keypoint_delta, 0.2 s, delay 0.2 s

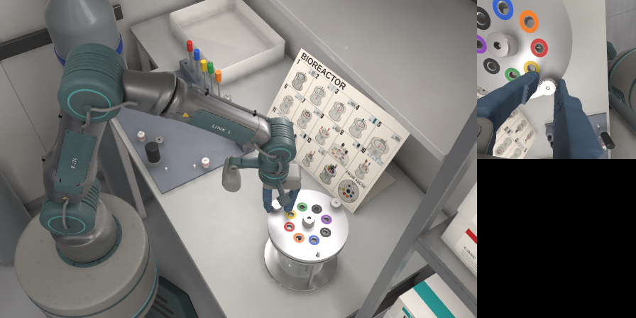R 81 1017 626, 0 100 0, -100 0 1, 31. Base. Camera 1223, 0 80 60, 100 0 0

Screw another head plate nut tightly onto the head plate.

R506500489478501540520500457 B500500500
